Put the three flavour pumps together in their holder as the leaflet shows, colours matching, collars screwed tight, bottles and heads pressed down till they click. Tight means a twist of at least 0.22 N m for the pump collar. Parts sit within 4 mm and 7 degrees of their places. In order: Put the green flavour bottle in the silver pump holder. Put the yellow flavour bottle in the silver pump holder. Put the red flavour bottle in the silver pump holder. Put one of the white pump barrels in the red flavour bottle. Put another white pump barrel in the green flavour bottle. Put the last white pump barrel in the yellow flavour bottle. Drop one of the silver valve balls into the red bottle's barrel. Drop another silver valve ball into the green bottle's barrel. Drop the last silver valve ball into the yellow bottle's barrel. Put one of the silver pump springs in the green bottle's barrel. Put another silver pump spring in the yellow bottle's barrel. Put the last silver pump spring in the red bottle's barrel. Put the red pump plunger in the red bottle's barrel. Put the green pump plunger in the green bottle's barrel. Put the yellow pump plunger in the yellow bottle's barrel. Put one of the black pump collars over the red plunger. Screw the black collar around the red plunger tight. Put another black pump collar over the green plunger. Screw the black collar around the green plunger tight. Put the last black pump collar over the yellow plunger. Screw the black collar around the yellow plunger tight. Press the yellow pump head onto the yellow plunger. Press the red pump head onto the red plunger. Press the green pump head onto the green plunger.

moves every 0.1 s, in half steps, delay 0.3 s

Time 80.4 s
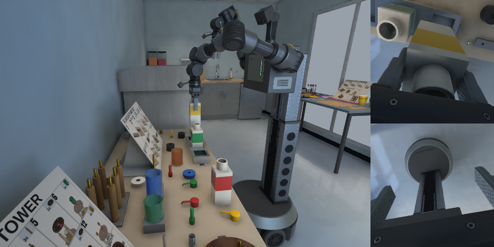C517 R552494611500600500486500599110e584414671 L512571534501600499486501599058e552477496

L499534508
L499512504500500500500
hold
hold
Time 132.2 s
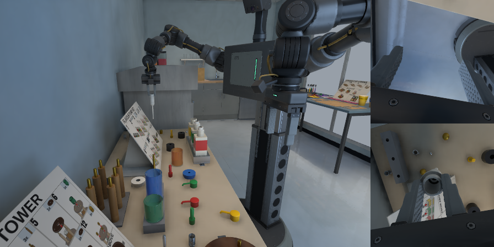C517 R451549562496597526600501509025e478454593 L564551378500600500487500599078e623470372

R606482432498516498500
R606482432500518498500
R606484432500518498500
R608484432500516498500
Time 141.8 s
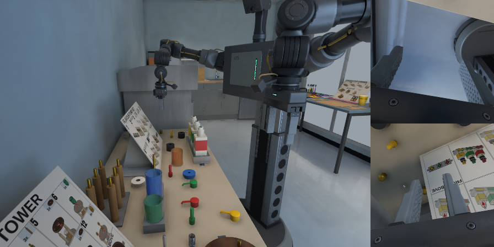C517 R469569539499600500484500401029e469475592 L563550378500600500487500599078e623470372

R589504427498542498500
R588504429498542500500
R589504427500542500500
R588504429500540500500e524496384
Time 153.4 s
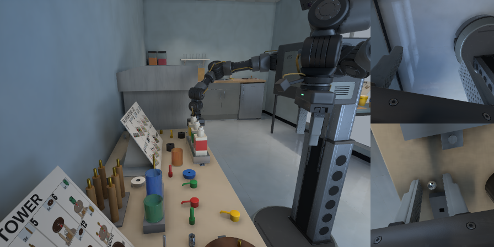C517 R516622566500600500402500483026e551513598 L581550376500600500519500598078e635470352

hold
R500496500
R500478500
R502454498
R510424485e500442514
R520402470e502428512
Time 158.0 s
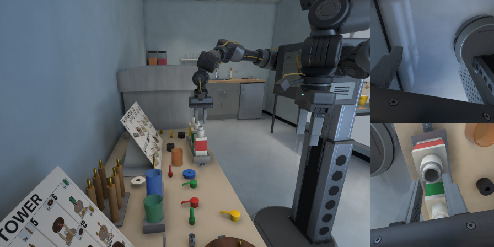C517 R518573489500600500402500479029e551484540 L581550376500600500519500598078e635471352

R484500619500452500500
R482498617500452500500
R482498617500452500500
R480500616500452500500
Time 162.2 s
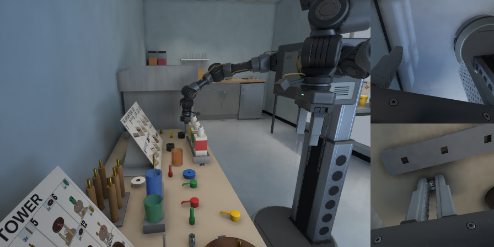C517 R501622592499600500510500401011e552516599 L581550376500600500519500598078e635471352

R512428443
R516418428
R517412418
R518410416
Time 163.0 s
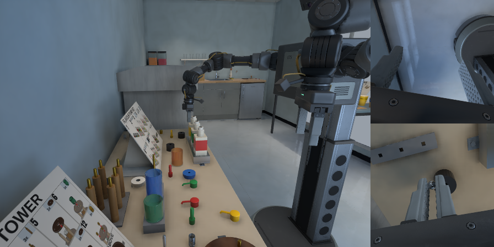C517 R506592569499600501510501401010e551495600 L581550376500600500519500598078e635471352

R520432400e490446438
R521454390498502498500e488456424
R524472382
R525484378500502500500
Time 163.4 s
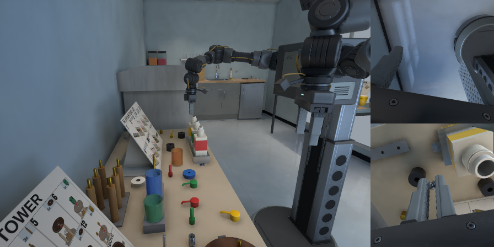C517 R509575550499600500509500400010e550485591 L581550376500600500519500598078e635471352

R522490384
R521494394e498486411
R518496416e502484424
R512496443
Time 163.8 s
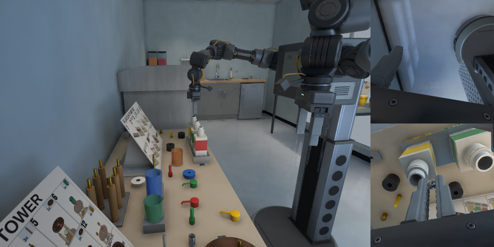C517 R514571526499600500508501400010e547482573 L581550376500600500519500598078e635470352

R508498469
R501498490498502500500
hold
R500500502
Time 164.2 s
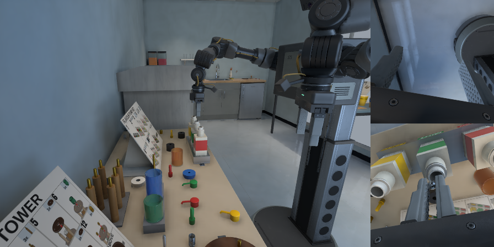C517 R517570512499600501508501400010e548480561 L581550376500600500519500598078e635471352

hold
R500504500
R496512501
R492522501
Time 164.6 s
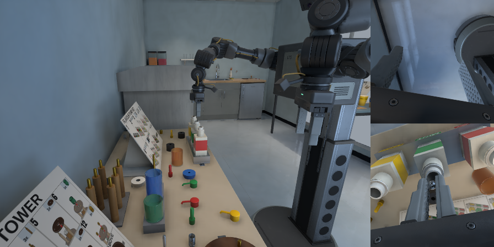C517 R517570512500600500507500400010e548480561 L581550376500600500519500598078e635471352

R490528501
R494528501
R498520500
R500512500500500500515
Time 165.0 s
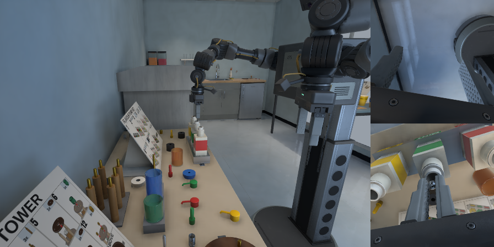C517 R515574512500600500507500400010e547483560 L581550376500600500519500598078e635471352

hold
hold
hold
hold
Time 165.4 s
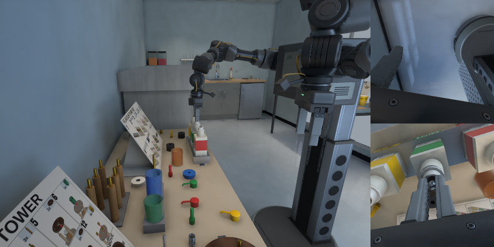C517 R515577512500600500507500400020e547485560 L581550376500600500519500598078e635471352

hold
R500492500
R500480500
R500472500500500500505
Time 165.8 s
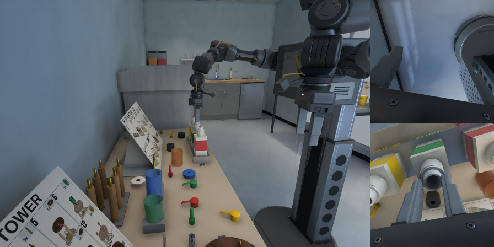C517 R515577512500600500507500400025e547485560 L581550376500600500519500598078e635471352

R502472500
R502480500
hold
hold
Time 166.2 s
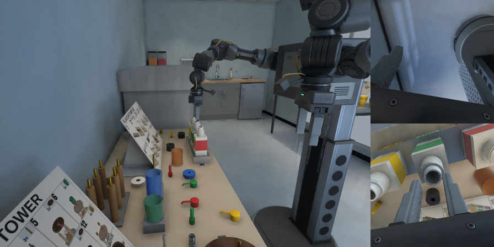C517 R515572512500600500507500400030e547482560 L581550376500600500519500598078e635471352

hold
hold
hold
B503500499
B512500497
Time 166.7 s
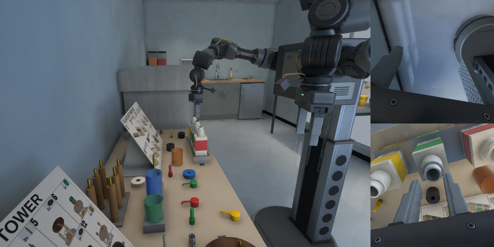C517 R515571512500600500507500400030e548481560 L581550376500600500519500598078e635471352

B526500494
B539500490
B550499487
R490506501 B558499485
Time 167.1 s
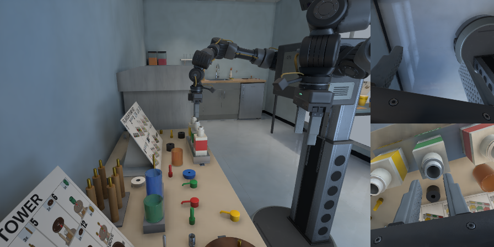C517 R512570513499600500507500400030e543481561 L577550376499600500519500598078e629471351

B564499485
B564499485
B563499484
B558499486
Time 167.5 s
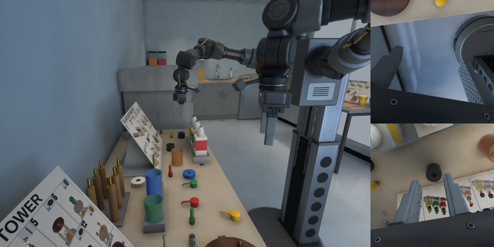C517 R487571516500600500502500400030e523481563 L547550377500600500523500597078e600471350

B550499488
B539500490
B527500494
B513500497
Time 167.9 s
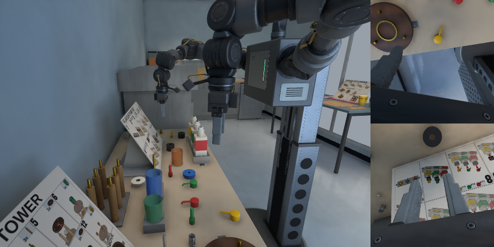C517 R464571521500600500498500400030e501481566 L516551379500600500528500596078e569471350

hold
hold
R507502521 B500500500
R502514547
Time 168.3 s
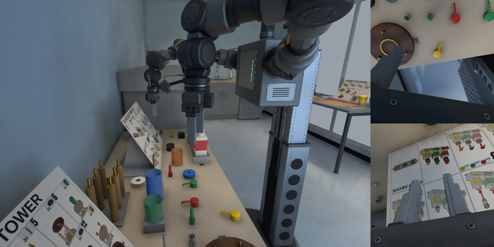C517 R457571522500600500497500400030e495481567 L508551380500600500529500596078e560471350

R499526583
R499532609
R495534624
R487538623
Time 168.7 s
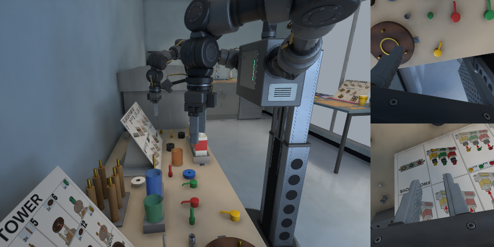C517 R458574530500600500497500400030e495482575 L509551379500600500529500596078e560471350

R472544617
R457554607
R452572588
R453590574
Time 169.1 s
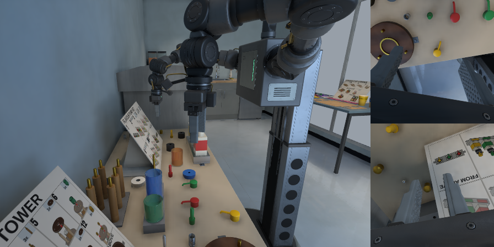C517 R455581556500600500497500400030e498487592 L509550380500600500529500596078e560471350

R460598555
R466590542
R474568527
R484542516
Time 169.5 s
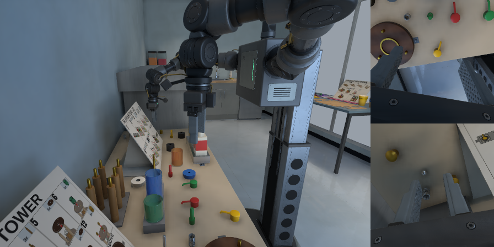C517 R445598572501600500497500400030e497500591 L509550380500600500529500596078e560471350

R491520505
hold
hold
hold
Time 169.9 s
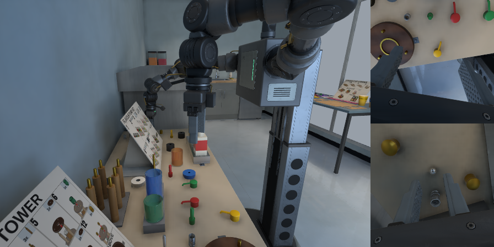C517 R442609576500600500497500400030e496509587 L509550380500600500529500596078e560471350

R498514498
R496530497
R494550497e504554472
R494558499e503562464
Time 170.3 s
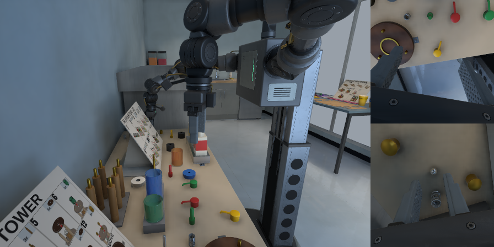C517 R441610576500600500497500400030e496510586 L509550380500600500529500596078e560471350

R498550500e504554468
R498530500e503530478
R500514500e503514492
R500504500
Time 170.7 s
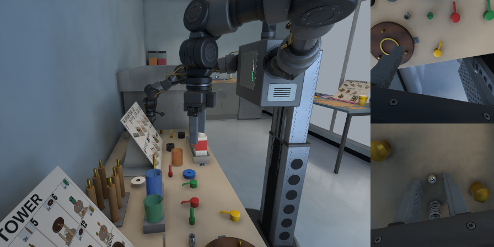C517 R441620575500600500497500400030e496520580 L509550380500600500529500596078e560471350

hold
hold
R500500500500500500478
hold
hold
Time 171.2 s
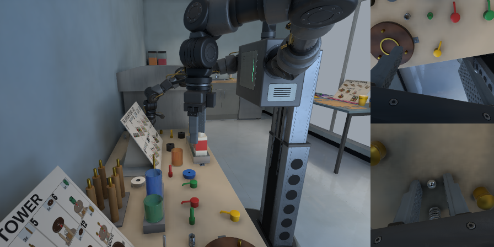C517 R440622575500600500497500400030e496522578 L509550380500600500529500596078e560471350

hold
hold
hold
R500496500
R502478498
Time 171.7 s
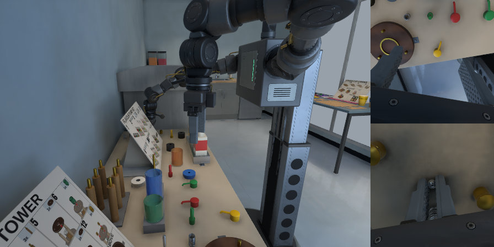C517 R440622575500600500497500400010e496522578 L509550380500600500529500596078e560471350

R507454495
R519424482
R535406466
R553402451
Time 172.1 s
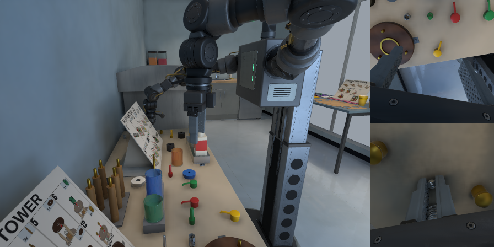C517 R441617575500600500497500400010e496518582 L509550380500600500529500596078e560471350

R567414441
R584428435500498500500
R596438430
R607444430e509460519
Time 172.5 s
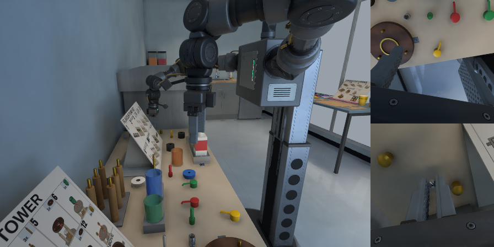C517 R451599566499600500497500400010e498503595 L509550380500600500529500596078e560471350

R608444434498498498500e505444505
R613444441e505442497
R617444445e503446490
R618446452e503440480
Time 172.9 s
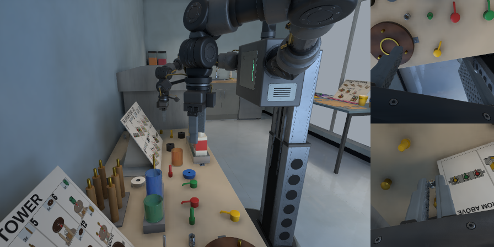C517 R471587552498600500498500400010e500493600 L509550380500600500529500596078e560471350

R619446456501498496500e501436476
R619456468e500452472
R612468477
R585480483
